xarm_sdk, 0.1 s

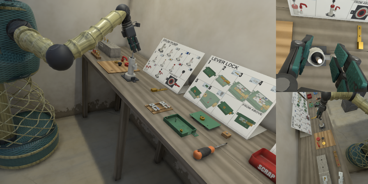R 616 -653 1069, 42 -18 -89, -40 -92 0, 45. Camera -170 -1532 1348, 63 63 -45, 75 -65 13
arm.set_servo_cartesian([615.8, -653.0, 1068.5, 179.9, -27.2, -23.2])
arm.set_gripper_position(345)

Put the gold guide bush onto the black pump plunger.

arm.set_servo_cartesian([615.6, -653.1, 1068.6, 179.9, -27.2, -23.2])
arm.set_gripper_position(422)
